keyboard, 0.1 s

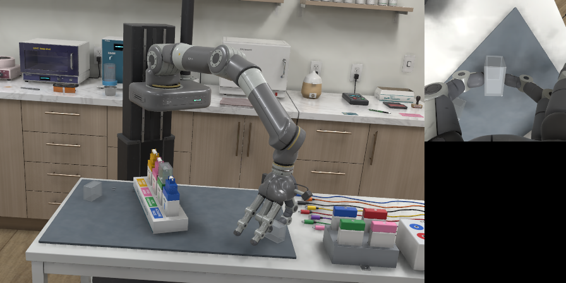R 224 658 1274, -3 100 -2, -73 -4 -68, 30, tips 0 -29 158, 30 122 160, 0 24 160, -30 124 157. Base. Camera 697, 2 30 95, 100 -6 0

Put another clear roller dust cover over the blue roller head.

> x16 index 0 -4 3 ring 0 -1 1
